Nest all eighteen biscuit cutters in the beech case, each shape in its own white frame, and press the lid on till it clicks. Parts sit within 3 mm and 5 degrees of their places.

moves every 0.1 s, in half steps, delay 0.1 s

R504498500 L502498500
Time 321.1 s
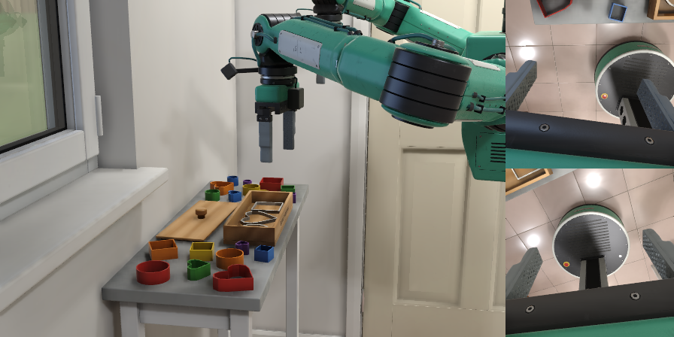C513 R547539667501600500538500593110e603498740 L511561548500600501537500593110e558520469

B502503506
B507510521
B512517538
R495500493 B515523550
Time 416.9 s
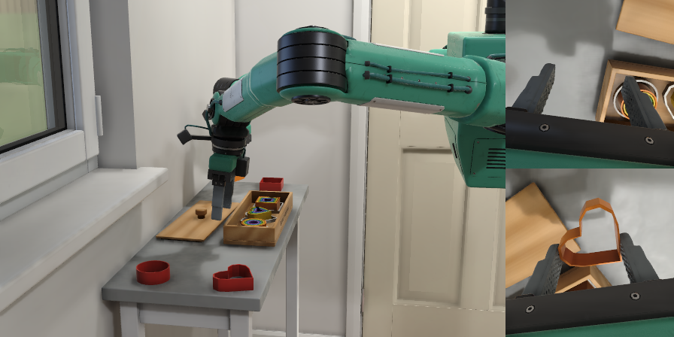C513 R488601665501600501558499581061e561535722 L480598575486599503520499598074e524516493

R533498401500522500500 L429496419504498520500e524510452
R533500399498522500500 L429496419502498518500e522512460
R531500400498520500500 L431498421502500518500e522516462
R531500402500520500500 L431506423502500518500e519518468
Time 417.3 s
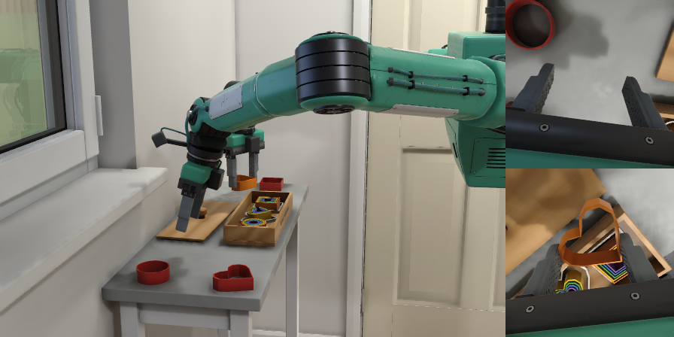C513 R495601643501600501571499570061e554535714 L464597557472596506519500598074e530517481

R533500403500518500500 L434516426503500516500e514520475
R530506416500514500500 L453532445503500512500
R522514434498512500500 L472546471503500508500
R516520459498508500500 L489544491501500506500
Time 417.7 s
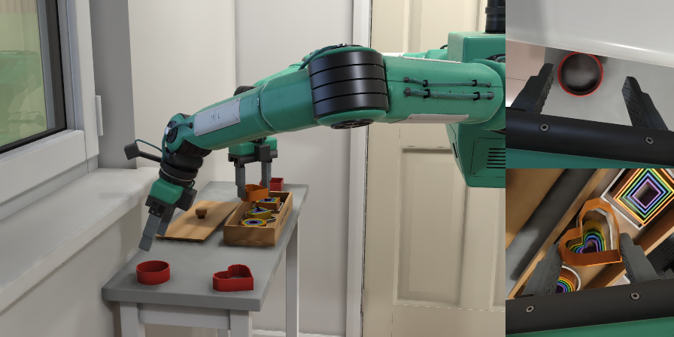C513 R501601622501600501580499560061e547535702 L451602541462592508520500598074e534522474

R508520483 L498530500
R504512496500502502500 L504514502
hold
hold
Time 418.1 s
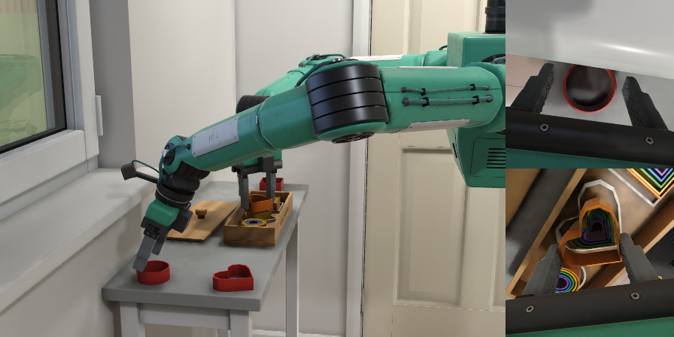C513 R503606617501600501582499557061e546538698 L449609540459591509520500598074e533526475

hold
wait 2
R502498502
R502498504 L504496504
hold
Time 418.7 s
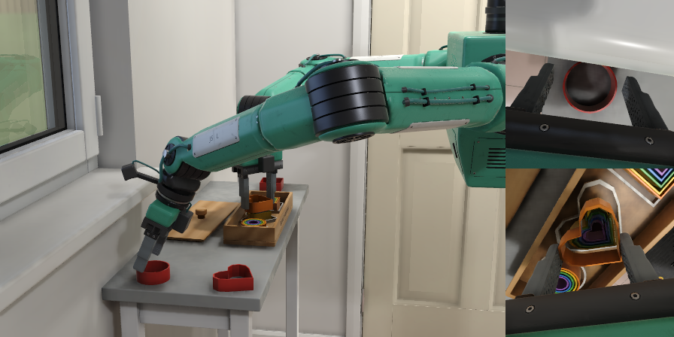C513 R503606617500600501582499557061e546538698 L449609540459591509520500598074e533526474

L502496504
hold
hold
L504498500
R504500502 L506500501
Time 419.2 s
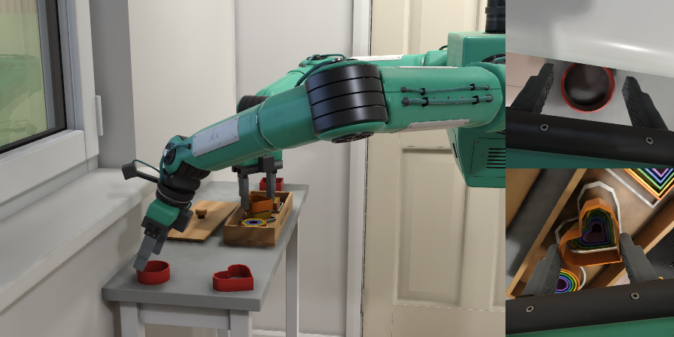C513 R503606617500600501582499557061e546538698 L449609540459591509520500598074e533526475

R504504502 L508502501
R504506500 L508504501
R504508500 L508504501498498500500
R502510500 L506506503
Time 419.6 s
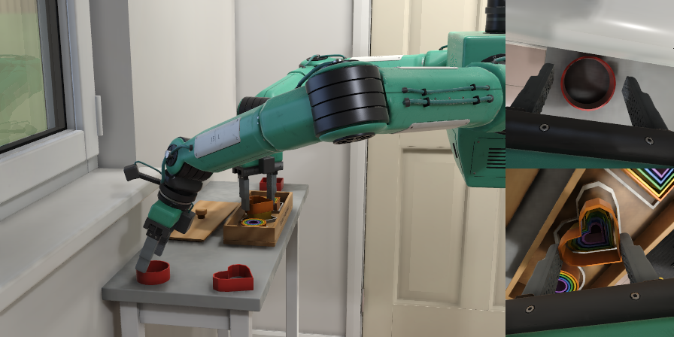C513 R503607617500600501582499557061e546538698 L450610540459591509520500598074e533526474

R502510502498502500500 L504506502500500500500
R502510502 L502506500
R502510502 L502506500
R502510500 L502506502
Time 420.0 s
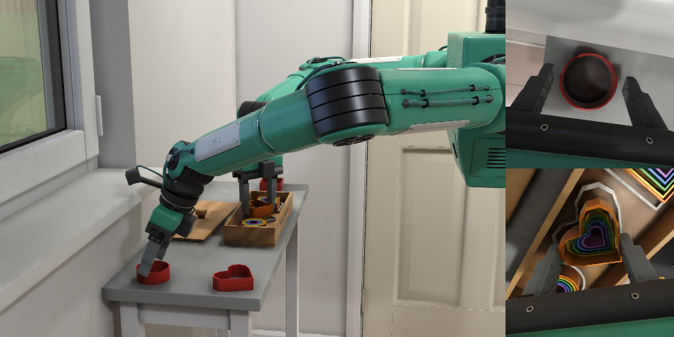C513 R503609617501600500583499556061e546540698 L451612540459591508519500598074e533527475

R502508500 L502506502
R504508502 L502504502
R504510502 L502504500
L504504500
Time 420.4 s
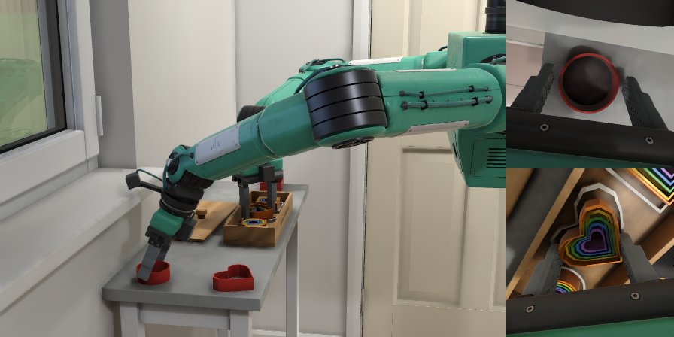C513 R503612617501600500583500556061e546541698 L450614540459591508519500598074e533528475

hold
hold
hold
R502500500500500500510 L502496502500500500480
R502500500500500500506
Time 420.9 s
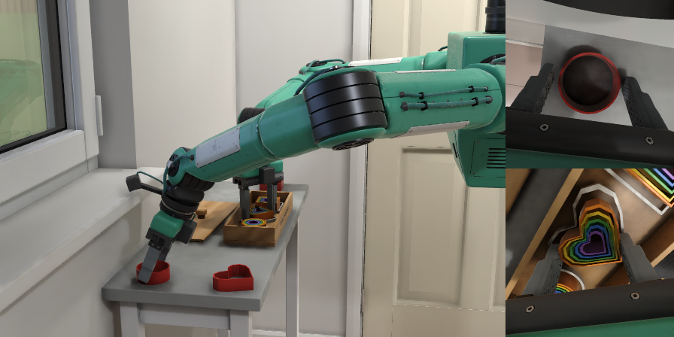C513 R503612617501600500583500556061e546542698 L451614540459591508519500598074e533528475

R502498502
L502498500
R502492502 L502492500e498494504
R502480500 L502478500e500486502
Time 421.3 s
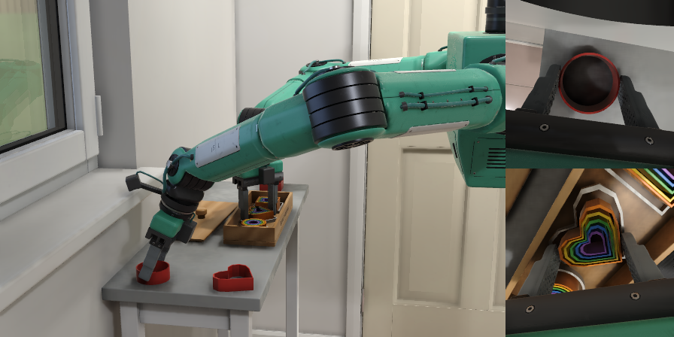C513 R503613617501600500583499556067e546542698 L450614540459591508519500598061e532528475

R504460502 L505456507500500500490
R505436511500498500500 L516432518
R505428531500494500500 L531424535
R510454567500486500500 L553448559e495472512
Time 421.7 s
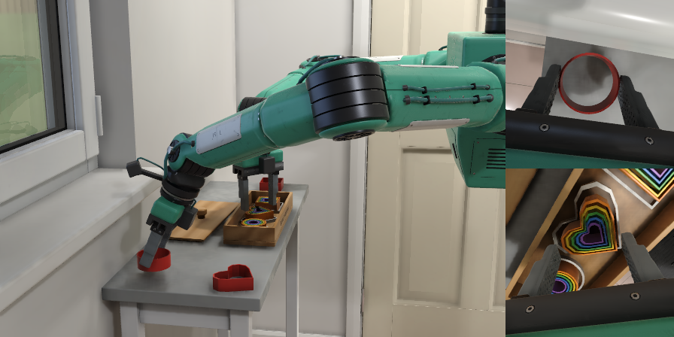C513 R503604618501600500582499557067e546537700 L452606542459591508519500598061e534524474

R513484598500478500500 L567476578e484480527
R514498610500474500500 L573492585498500500500e479492530
R514500608500474500506 L573498583e474492540
R514498606500472500500 L575500583
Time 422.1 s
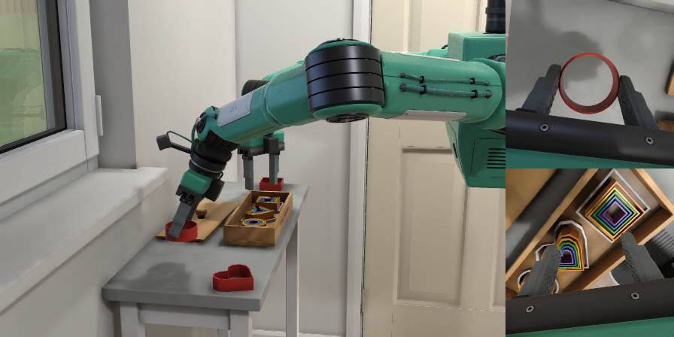C513 R505599636500600500573500568067e555534715 L465599557459591508519500598061e532519477

R514496606500470500500 L573498583
R516498608502470500500 L575500583
R514498608502470500500e559492556 L573500583e468494561
R514498608500470498500 L573500583e467494571
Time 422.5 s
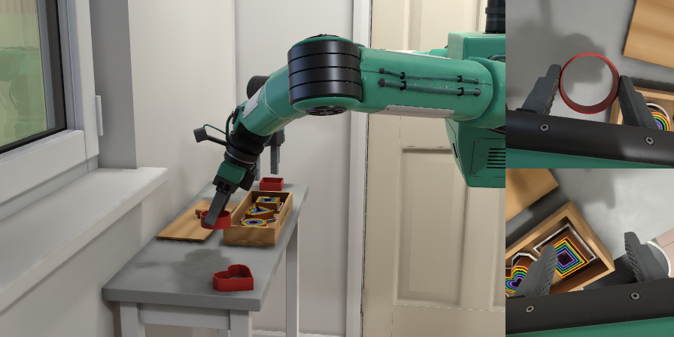C513 R508598660500600500556500583073e569534730 L480599576459591508519500598061e526518487

R516498608500470498500 L569502579e469500572
R514500606502472500500 L558512566e474508566
R515502604502472500500 L544516548
R513510602500474500500 L526520526
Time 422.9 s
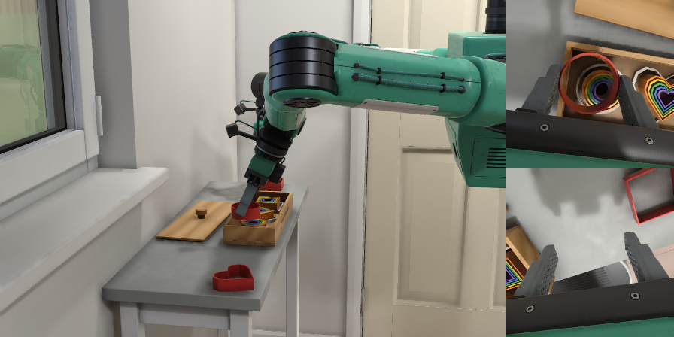C513 R511599684501600500536500593073e583533742 L495600593459591508519500598061e519518502

R512522589500478500500 L511518509
R509540557502482500500 L502510500
R505548529502488500500
R501538510
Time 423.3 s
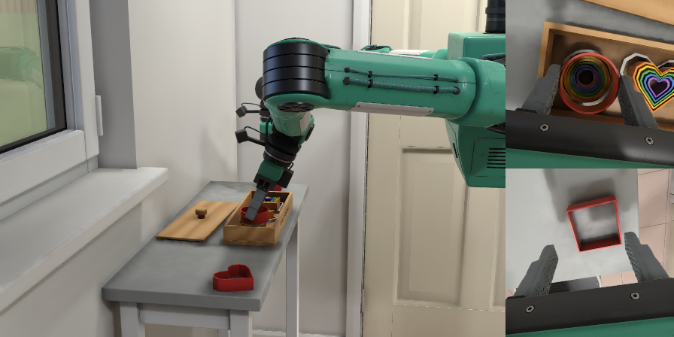C513 R513604703501600500519500598073e594535747 L498604597460591508519500598061e518520507

R502522502
R502510498
hold
hold
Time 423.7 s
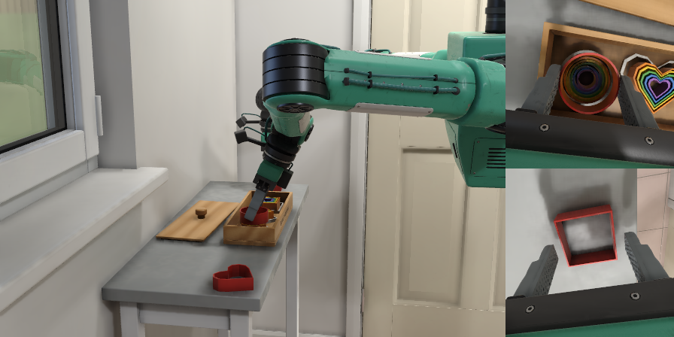C513 R514610704501600500517500599073e594537747 L498604597460591508519500598061e518520507

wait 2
R502496496 L502498496
R501496494 L501500494
L501500494
hold
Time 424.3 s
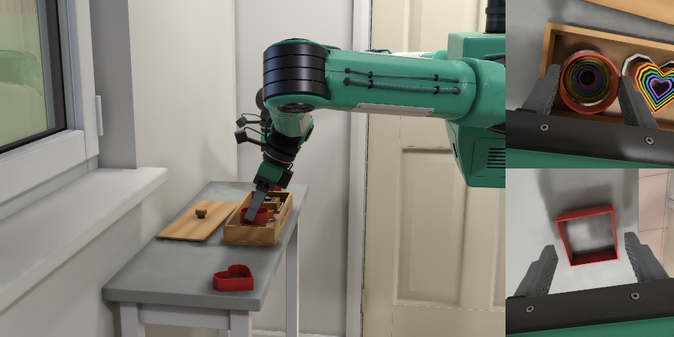C513 R513610704501600500517500599073e594537747 L498604596460591508519500598061e518520506

hold
R502498498
hold
L502498500
R500500498 L500500502502500502500
R500504500 L500504502
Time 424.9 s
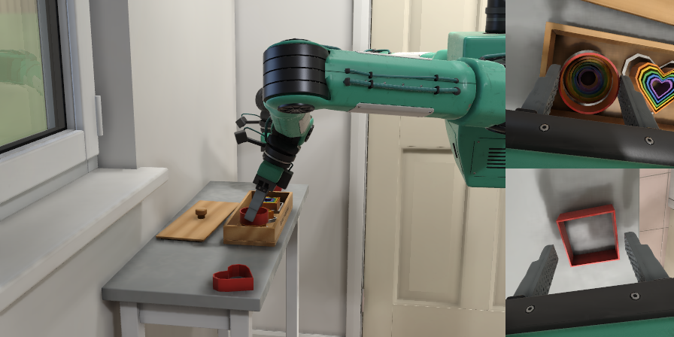C513 R513610704501600500517500599073e594537747 L498604596459591508519500598061e518520506

R500506500 L502508500
R502506498 L502510498
R502506498 L502510498
R502506498 L500508498
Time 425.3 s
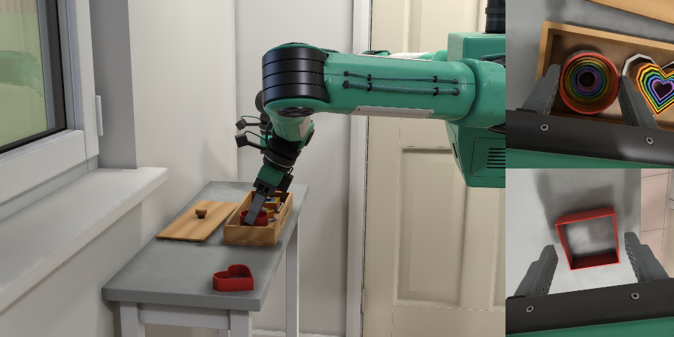C513 R513612704501600500517500599073e593538747 L498606597459591508519500598061e517522506

R500506498 L500508498
R500506500 L502510498
R502508500 L502510498
R502508498 L502510498
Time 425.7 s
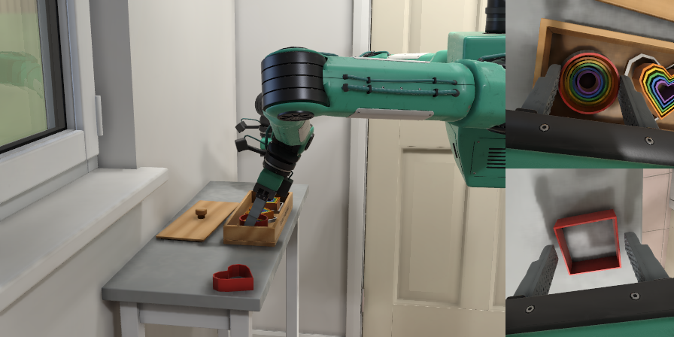C513 R513614704501600500517500599073e593539747 L498609597459591509519499598061e517523507

R502506498 L502510498
R502504498 L502508498
Re494496497
hold
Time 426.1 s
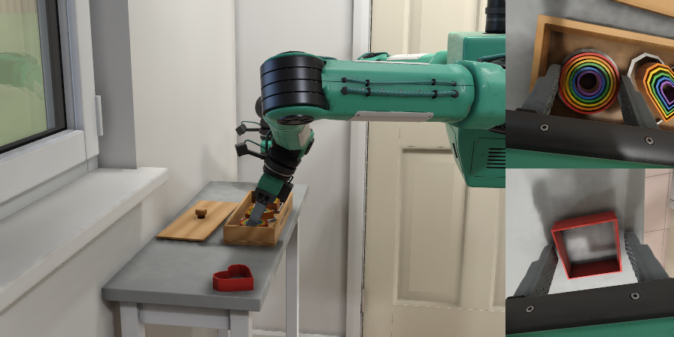C513 R513616704501600500517500599073e593540747 L498611597459591509519499598061e517525507

hold
hold
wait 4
R500498498500500500479 L500498500500500500510
L500498500500500500507
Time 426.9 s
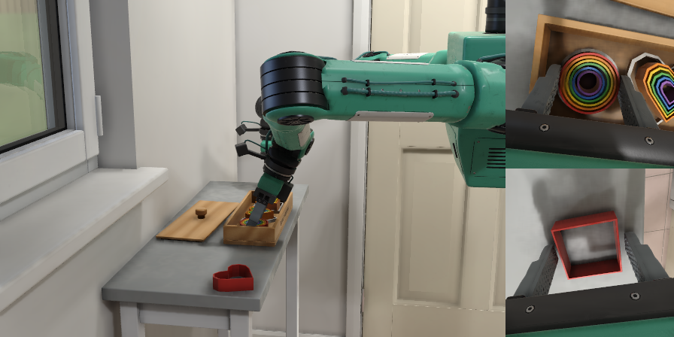C513 R513616704501600500517500599071e593539747 L498611597459591509519500598061e517525507

R502498498
hold
R502492498 L502494498
R502476498500498500490 L502480498
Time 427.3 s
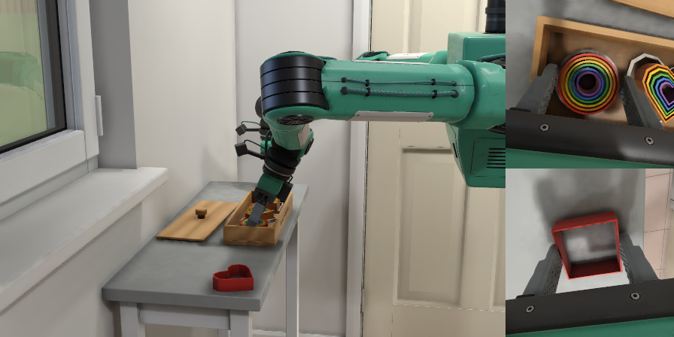C513 R513616704501600500517500599060e593539747 L497611597459591508519500598068e517525507

R501454492 L502458498
R500430474 L502430498
R499426450500502500500 L500424482498502498500e514452477
R496450417 L493446447497508492500
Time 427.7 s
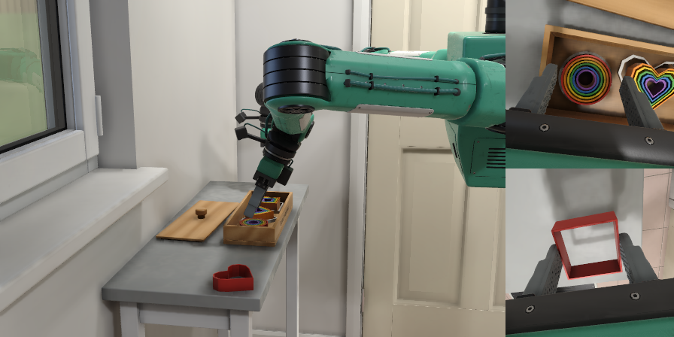C513 R513605700500600500516500599060e593536747 L497600596459591508520500598068e518520505

R494478395 L488472417495514488500
R492492387 L483490400493518485500
R494498387500502500500 L483498398491520483526e544498416
R494500389 L485500400492520481500e543500428
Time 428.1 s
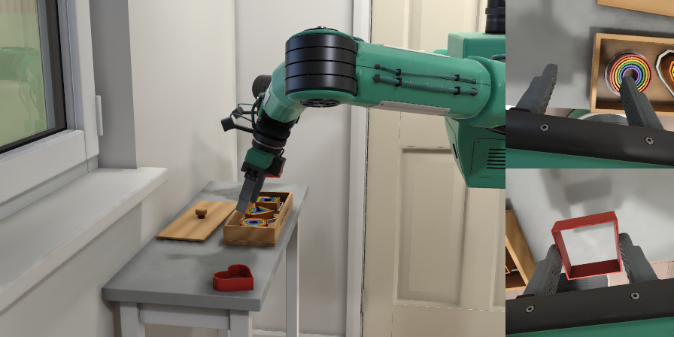C513 R511600678501600500517499598060e582534741 L494595578469595508531502595068e525516489

R494498391 L487500400492520481500e542506434
R494500391 L485500400492520481500e542508440
R495504397500502500500 L485500398490520481500e539506449
R496510413 L485500398490520483500
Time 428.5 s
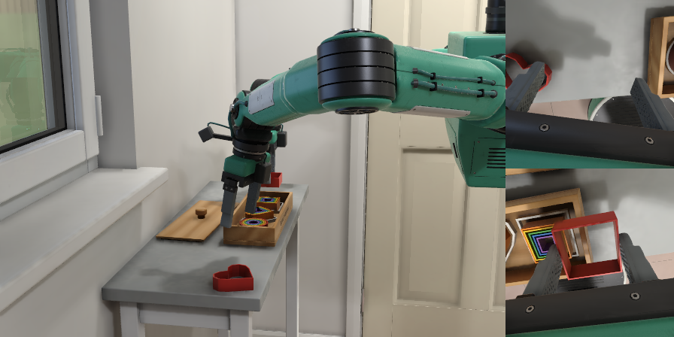C513 R510601654501600501518499598060e567535729 L491595556484599506545502589094e536516473

R498516436 L487508402491520483500
R501520466 L488524413491518483500
R501518490 L490542433493514487500
L497554468497508494500e494516503
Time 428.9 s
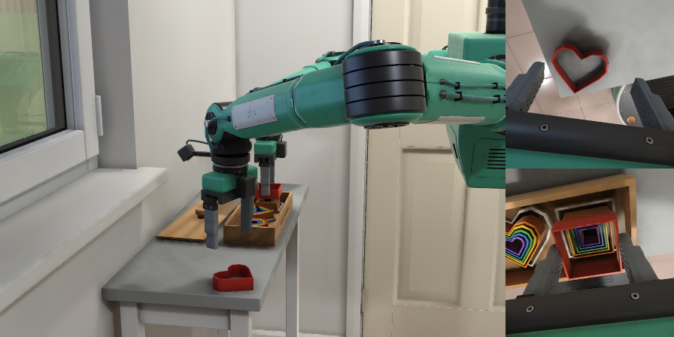C513 R509604642501600501519499598060e559537719 L488599535498600502557500582094e543520464

L501552492498504498500
L502536500
L502520502
L502506502
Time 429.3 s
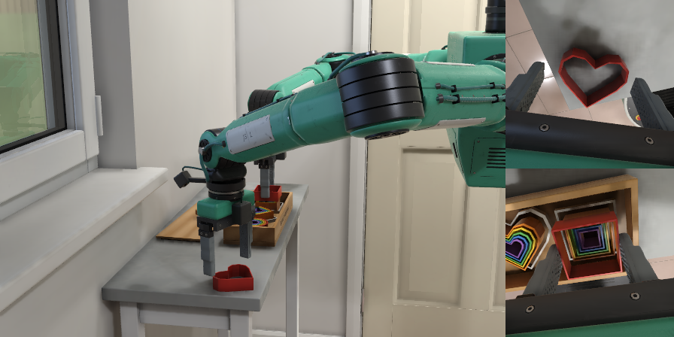C513 R509605642501600501519499598060e559538719 L488609532500600500560500580094e542523464

hold
hold
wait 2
R504500502 L504496504
R504500504
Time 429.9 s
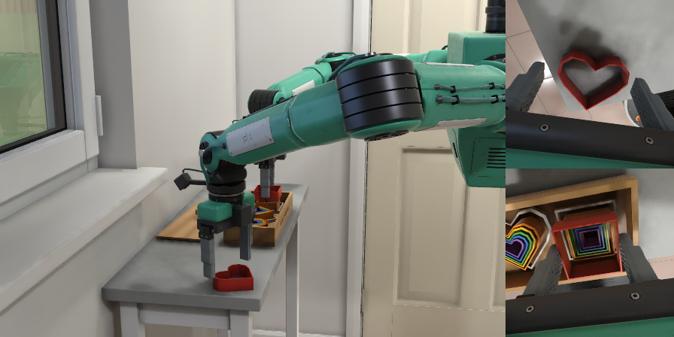C513 R509605642501600501519499598060e559538719 L488610533500600500560500580094e542523464

hold
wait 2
R502500500 L504498500
R500502500500502502500 L506500501
R500506500 L508504501
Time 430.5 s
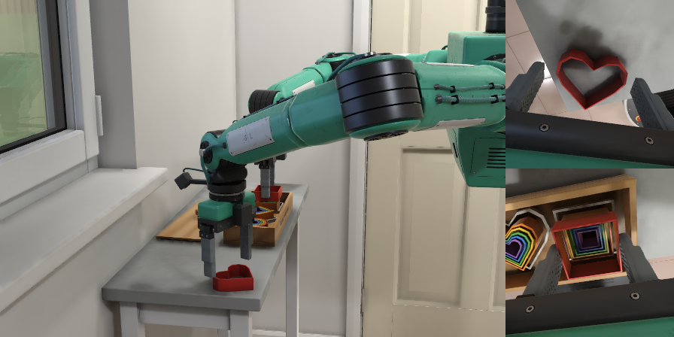C513 R509605642501600501519499598060e559538720 L488610533500600500560500580094e542523464

R502508500 L508506501
R502508500 L506506501
R502510500 L504506502
R502510500 L504508502
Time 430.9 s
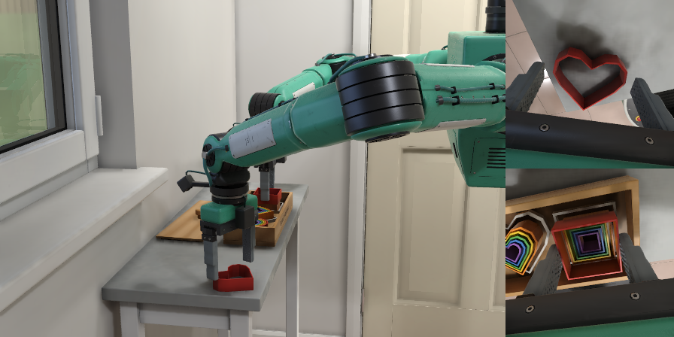C513 R509607642500600501520499598060e559539719 L489611533499600501560500580094e542524464

R502510500 L502508500
R502508502 L502506500
R502508502 L502506500
R502510502 L502506502
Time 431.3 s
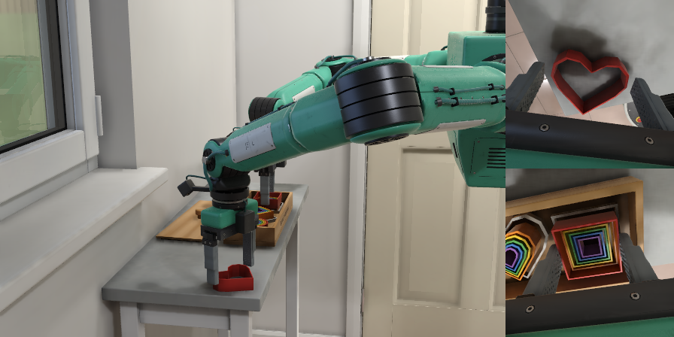C513 R509610642500600501520499598060e559540719 L489613533500600500560500580094e542525464

R502510500 L502506502
R502508500 L502504500
L502502500
hold
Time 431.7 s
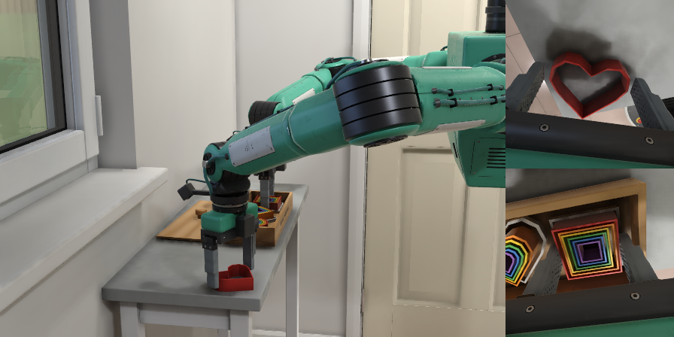C513 R509612642500600501520499598060e559541719 L489615533500600500560500580094e541525465

hold
R502498500498500500510 L504498502498500500479
R502498500498500500506
R502500502500500500500
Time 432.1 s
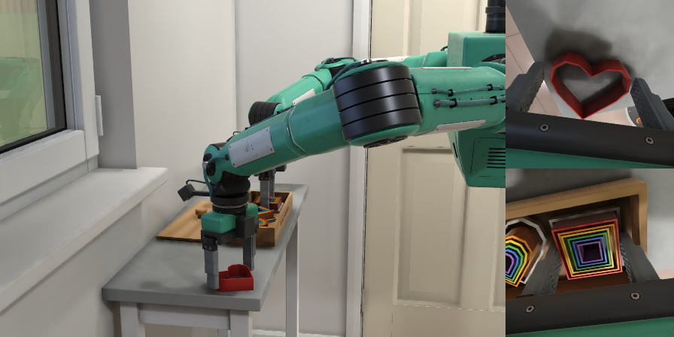C513 R509612642500600500520500598070e559542719 L489615533500600500560500580093e541526465

hold
R502498500 L502496500
R502488500 L502484500
R502474502 L502468500500500502490
